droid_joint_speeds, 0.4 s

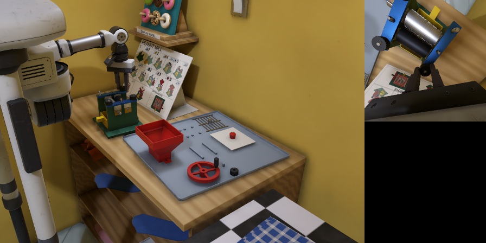R joints -82 94 84 94 85 96 133, 679 310 150, 0 -1 -100, -58 82 0, 25. Torso joints 620. Base. Camera -77 -887 693, 61 65 -46, 73 -68 1

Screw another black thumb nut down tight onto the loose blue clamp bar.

[0.00, -0.01, -0.01, 0.00, 0.02, 0.02, 1.04, 0.68, 0.000, 0.000, 0.000, 0.000]
